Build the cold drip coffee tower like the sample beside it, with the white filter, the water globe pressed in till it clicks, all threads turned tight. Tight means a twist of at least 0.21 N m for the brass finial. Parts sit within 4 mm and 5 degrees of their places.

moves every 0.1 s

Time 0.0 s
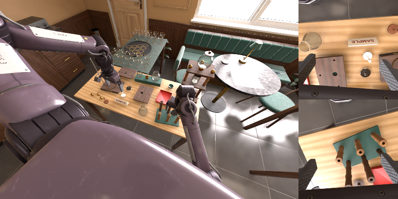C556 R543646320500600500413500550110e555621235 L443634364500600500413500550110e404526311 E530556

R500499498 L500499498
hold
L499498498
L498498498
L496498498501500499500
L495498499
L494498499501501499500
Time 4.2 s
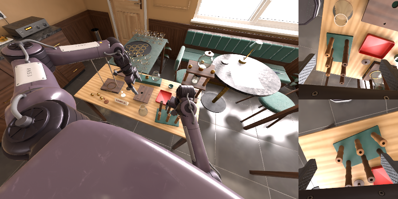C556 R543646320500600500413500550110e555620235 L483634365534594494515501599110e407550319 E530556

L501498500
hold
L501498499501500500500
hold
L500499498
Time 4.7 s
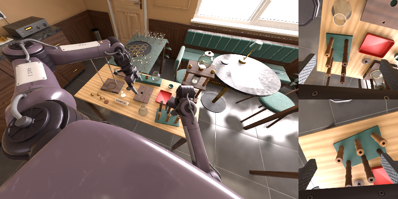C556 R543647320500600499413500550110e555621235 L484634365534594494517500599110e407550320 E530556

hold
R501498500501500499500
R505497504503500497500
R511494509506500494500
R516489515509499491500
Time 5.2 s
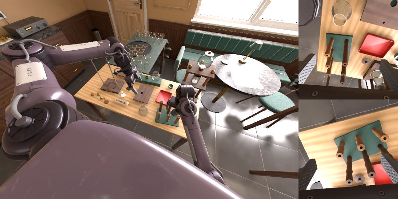C556 R546645323505600504413502550110e558620236 L483634365534594494517500599110e407550319 E530556

R521485520513499488500
R524481525516498485500
R526477529518497483500
R527473530520496482500
R527471530522494482500
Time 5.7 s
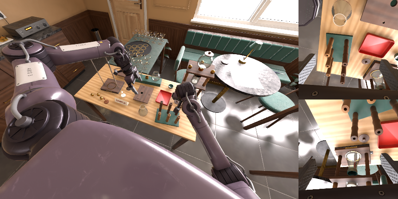C556 R557636336529590531413512548110e577614240 L483634365534594494517500599110e407550319 E530556

R526470527522492483500
R526471523521490485500
R526475518519489486500e547468497
R527481512516488488500e548462494
R529487505511488491500e544458490
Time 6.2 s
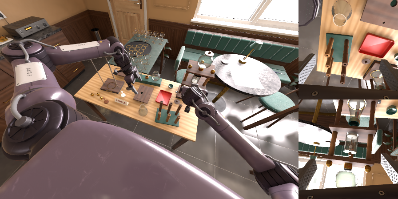C556 R573620351543556571410522537110e604596239 L483633365534594494517500599110e407550319 E530556

R532494497507489494500e540456484
R537500488504490496500e536455478
R541505480501492499500e530457473
R544508474498495502500e525459470
R545511468495498505500e519463468
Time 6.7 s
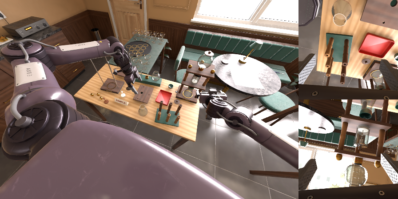C556 R591620345534549580406525524110e623571226 L483633365534594494517500599110e406550319 E530556

R543512463494501507500e514467467
R540512461494503509500e510471467
R535512460494504510500e506476468
R529510462494505510500e504481471
R522509465495505510500e501486475
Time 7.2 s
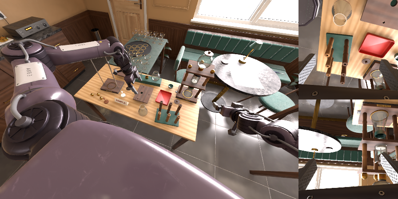C556 R615628323528563572404511527110e628556207 L483633365534594494517500599110e406550320 E530556

R517508469496505509500e499490479
R511506475497505508500e498493485
R507504482498504506500e499495490
R504502489498502503500
R501501495499501501500
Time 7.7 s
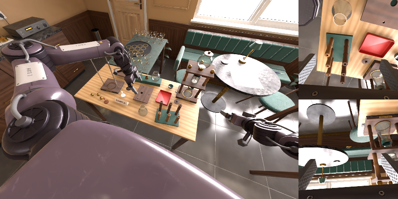C556 R621631312524571567406500534110e628553198 L483633366534594494517500599110e406550320 E530556

hold
R500499499
hold
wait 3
R500499498
hold
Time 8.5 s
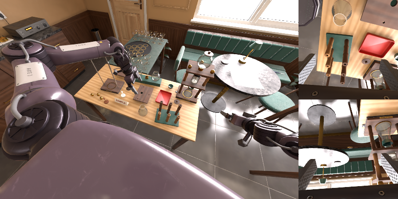C556 R621631311524571566406500534110e628553197 L483634365534594494517500599110e406550320 E530556

hold
R503498496500496501500
R508496493500492501500
R516492488501487500500
R523489484501481500500
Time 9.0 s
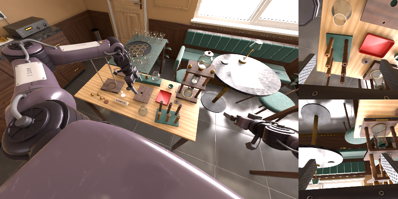C556 R625630309516571569403500523110e627552190 L483634365534594494517500599110e406550319 E530556

R530487479500475500500
R535486476500471500500
R537485474500469500500
R536485474500469500500
R532485476500472500500
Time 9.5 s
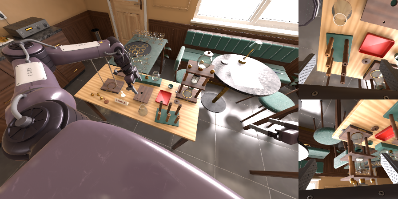C556 R645622296478571567405500469110e624551184 L483633366534594494517500599110e406550320 E530556

R527487478500475500500
R522489482500479500500e508487537
R516491486500484500500
R511493490500489500500
R506496493499493500500
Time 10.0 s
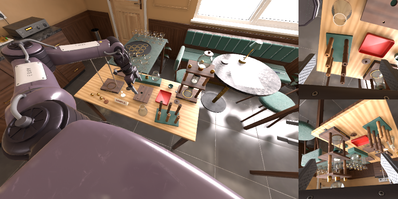C556 R657617287456570556422500438110e627545199 L483633365534594494517500599110e406550320 E530556

R502497497499496500500
hold
R499500499500500500500
hold
hold
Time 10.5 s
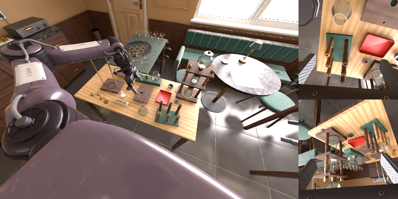C556 R658616286454570554424500435110e628544202 L483633365534594494517500599110e406550320 E530556

B505500506
B513500515
B522500526
B530500536
B536500543
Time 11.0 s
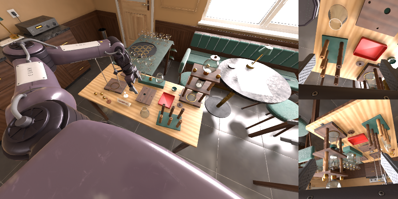C556 R658616287454570554424500435110e628545205 L483633367534594494517500599110e407550322 E530556

B541500548
B543500551
B544501552
B543501551
B539501548
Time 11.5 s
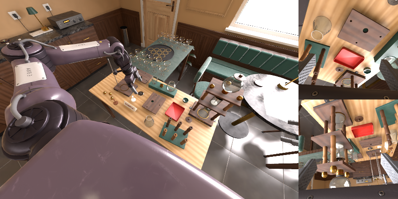C556 R658616286454570554424500435110e627544202 L483633365534594494517500599110e405550320 E530556

B534500542
B528500533
B520500524
B511500514
hold
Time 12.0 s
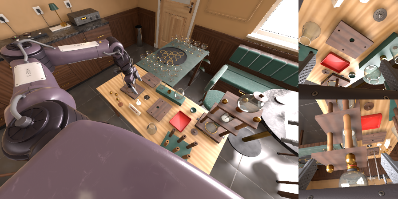C556 R657616285454571554424499435110e627544200 L482633364534594494517500599110e405550318 E530556

R498498496
hold
hold
hold
hold
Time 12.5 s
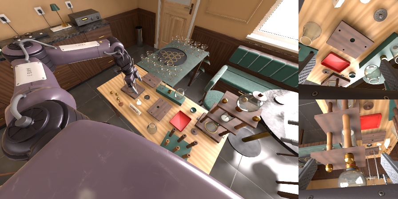C556 R658616286454570554424500435110e628544203 L483633366534594494517500599110e406550320 E530556

hold
hold
hold
hold
R499500499 L499501499
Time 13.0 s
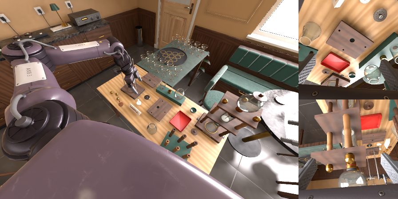C556 R658616286454570554424500435110e628544202 L483633365534594494517500599110e406550320 E530556

R499504500e500505505 L500505500e503504503
R499510500e500511505 L500510500e503510503
R499515500e500516504 L499514500e502516502
R499518499e500520504 L499519499e502521502
R498523499e500522504 L499524499e503522502
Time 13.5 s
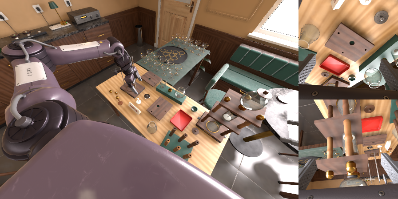C556 R658616286454570554424499435110e628546202 L483633366534594494517500599110e406551320 E530556

R499525499e500522504 L499525499e503521503
R499523499e500523504 L499523499e503522502
R499520499e500522504 L499520499e502522502
R499519499e500521504 L499520499e502521502
R499519499e500521504 L499520499e503521502
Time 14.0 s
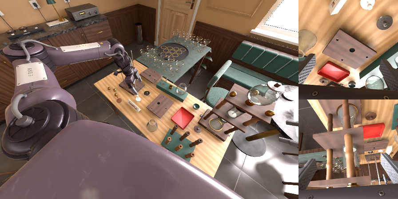C556 R658618286454570554424499435110e628545202 L483635365534594494517500599110e406550320 E530556

R498519499e500521504 L499520499e503521502
R498518499e500519504 L499518499e503518502
R499515499e500516504 L499515499e503515502
R499514499e500516504 L499515499e503516502
R499514499e500516504 L499515499e503516502
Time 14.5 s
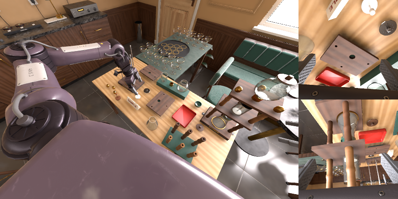C556 R657618286454570554424500435110e628545203 L483636365534594494517500599110e406551320 E530556

R499515499e500516504 L499515500e503516502
R499514500e500516504 L499514500e502516502
R499516499e500517504 L499516499e502517502
R499515499e500517503 L499516499e502517502
R499517499e500519503 L499518499e502519502
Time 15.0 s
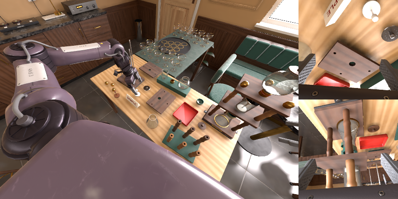C556 R658618286454570554424499435110e628545203 L483635366534594494517500599110e406551320 E530556

R499517499e500520503 L500517499e502520502
R499513499e500518503 L499513499e502518502
R499506499e500511503 L499507499e502511502
R499501499
hold
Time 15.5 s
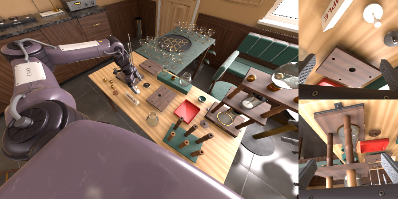C556 R658616286454570554424500435110e628544202 L483633365534594494517500599110e406550320 E530556

L499500499
hold
hold
E500494
E500474
E500446
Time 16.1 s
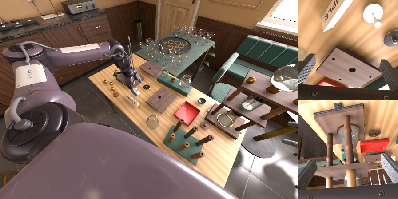C555 R658616286454570554424500435110e628544202 L483633365534594494517500599110e406550320 E530555

E500423
E500419
E500439
hold
hold
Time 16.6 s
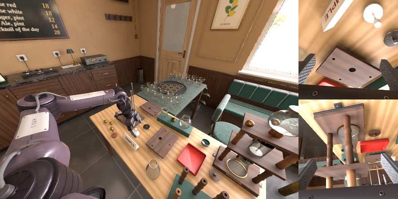C534 R657624284453570554424500435110e628552199 L482641361534594494516500599110e405558315 E530534

hold
hold
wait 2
L500499499
L504500496500502499500
L509500491499503498460
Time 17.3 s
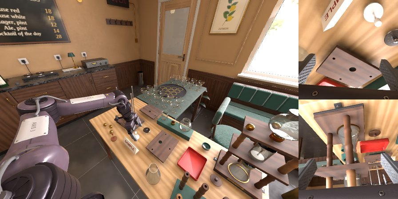C533 R657624284453570554424500435110e628552199 L483641361534594494517500598110e406558315 E530533

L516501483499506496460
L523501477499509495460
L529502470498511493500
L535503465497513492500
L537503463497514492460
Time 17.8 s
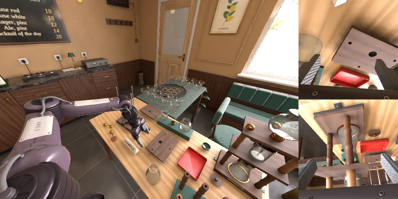C533 R657624284453570554424500435110e628552199 L495642349541590486532500595093e408560317 E530533

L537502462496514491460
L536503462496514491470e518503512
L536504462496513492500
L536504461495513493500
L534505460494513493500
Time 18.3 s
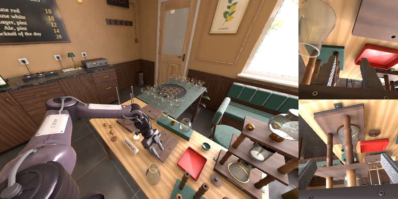C533 R657624284453570554424500435110e628552200 L519645326548580465558500581042e418563324 E530533

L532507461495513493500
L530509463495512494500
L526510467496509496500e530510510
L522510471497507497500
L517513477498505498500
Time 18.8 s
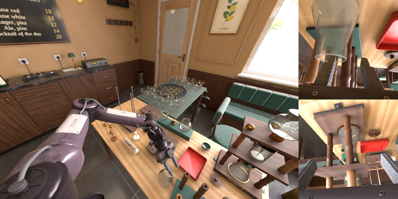C533 R657624284453570554424500435110e628552199 L536649307547572448574500567042e433569330 E530533

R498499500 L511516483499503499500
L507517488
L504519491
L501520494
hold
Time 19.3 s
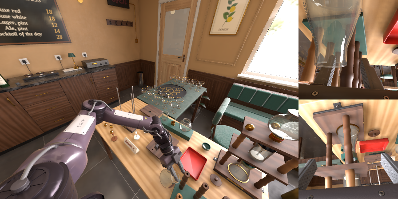C533 R658624284453570554424500435110e629553201 L541650303544571445576502564042e441571333 E530533

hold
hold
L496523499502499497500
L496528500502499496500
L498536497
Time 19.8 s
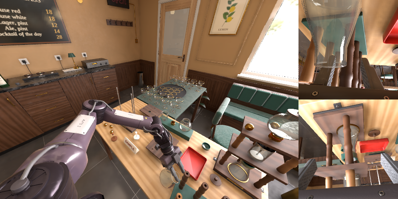C533 R658624285453570554424500435110e629553201 L541650304545570445577502564042e441571333 E530533

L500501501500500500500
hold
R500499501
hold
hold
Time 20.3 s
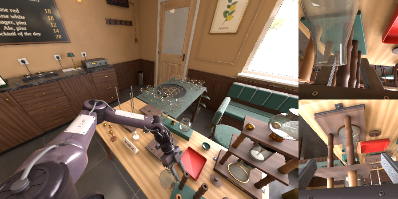C533 R657624284453570553424499435110e627552199 L541649302543570444577504564042e440571331 E530533

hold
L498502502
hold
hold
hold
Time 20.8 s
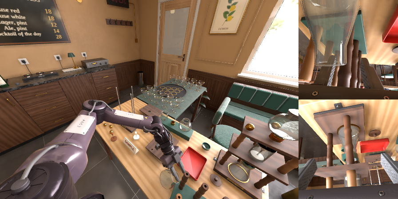C533 R657624284453570554424500435110e628552200 L541649303544570444577502564042e440571332 E530533

hold
hold
L495502503501500499500
L493502505502500498500
L491503506502499498500
L490503506
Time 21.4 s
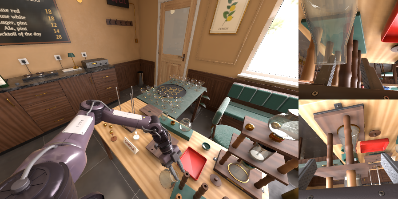C533 R657624284453570554424500435110e628552200 L540649304546569445577500564042e437571331 E530533

L490504507
L491503507
L490503507
L490502507
L490501507
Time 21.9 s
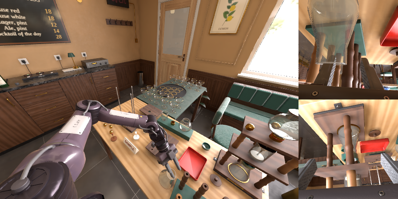C533 R657624284453570554424499435110e628552200 L536650306546569445577500564042e434570330 E530533

L491500506
L492500505
L492499505
L493496505
L494493504e499493501
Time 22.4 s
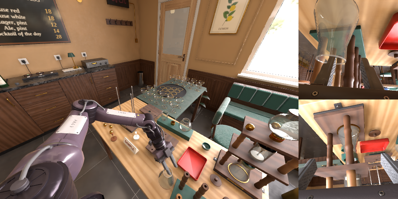C533 R657624284453570554424500435110e628552199 L532650309546570446577499564042e431569330 E530533

L495489504
L495485504
L496486503
L497490502
L497495501
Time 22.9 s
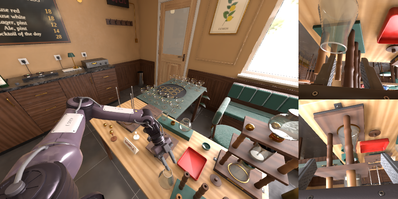C533 R657624284453570554424500435110e628552199 L530643312546570446577499564042e429566329 E530533

L498498501
L499499500
hold
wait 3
L498499499
hold
